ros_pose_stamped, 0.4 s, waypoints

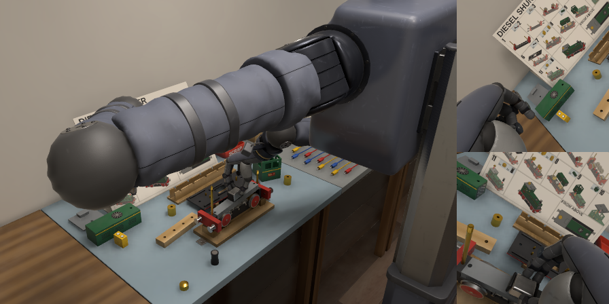R 401 -16 103, 2 14 -99, 100 -3 1, 19, tips 15 30 124, 24 63 125, 6 63 125, -10 43 56, -22 42 51. L 441 300 261, 0 0 -100, -94 34 0, 34, tips 15 -13 125, 15 -80 125, 6 -44 74, -10 -40 66, -21 -39 59. Base. Camera -257 766 774, 58 -66 -48, -75 -66 0
right_pose: {position: {x: 0.4013, y: -0.0156, z: 0.1032}, orientation: {x: -0.715, y: -0.695, z: -0.055, w: 0.045}}
right_gripper: {position: 0.0186}
right_thumb: {thumb_x: 0.0149, thumb_y: 0.0296, thumb_z: 0.1241}
right_index: {index_x: 0.0236, index_y: 0.0631, index_z: 0.1255}
right_middle: {middle_x: 0.0058, middle_y: 0.0633, middle_z: 0.1253}
right_ring: {ring_x: -0.0099, ring_y: 0.0428, ring_z: 0.0558}
right_little: {little_x: -0.0218, little_y: 0.0417, little_z: 0.0512}
left_pose: {position: {x: 0.4409, y: 0.2999, z: 0.2612}, orientation: {x: -0.576, y: 0.818, z: -0.001, w: 0.000}}
left_gripper: {position: 0.0343}
left_thumb: {thumb_x: 0.0151, thumb_y: -0.0128, thumb_z: 0.1245}
left_index: {index_x: 0.0147, index_y: -0.0805, index_z: 0.1255}
left_middle: {middle_x: 0.0059, middle_y: -0.0438, middle_z: 0.0743}
left_ring: {ring_x: -0.0098, ring_y: -0.0401, ring_z: 0.0659}
left_little: {little_x: -0.0211, little_y: -0.0391, little_z: 0.0592}
base: {forward: 0.0000, left: 0.0000, turn_left: 0.000}

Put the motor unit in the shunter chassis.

right_pose: {position: {x: 0.4019, y: -0.0171, z: 0.0882}, orientation: {x: -0.715, y: -0.696, z: -0.057, w: 0.045}}
right_gripper: {position: 0.0034}
right_thumb: {thumb_x: 0.0158, thumb_y: 0.0512, thumb_z: 0.1163}
right_index: {index_x: 0.0220, index_y: 0.0521, index_z: 0.1219}
right_middle: {middle_x: 0.0055, middle_y: 0.0546, middle_z: 0.1215}
right_ring: {ring_x: -0.0100, ring_y: 0.0430, ring_z: 0.0554}
right_little: {little_x: -0.0210, little_y: 0.0408, little_z: 0.0520}
left_pose: {position: {x: 0.4404, y: 0.2994, z: 0.2613}, orientation: {x: -0.576, y: 0.818, z: -0.001, w: 0.000}}
left_gripper: {position: 0.0347}
left_thumb: {thumb_x: 0.0155, thumb_y: -0.0124, thumb_z: 0.1245}
left_index: {index_x: 0.0148, index_y: -0.0802, index_z: 0.1254}
left_middle: {middle_x: 0.0060, middle_y: -0.0439, middle_z: 0.0744}
left_ring: {ring_x: -0.0099, ring_y: -0.0402, ring_z: 0.0651}
left_little: {little_x: -0.0216, little_y: -0.0391, little_z: 0.0589}
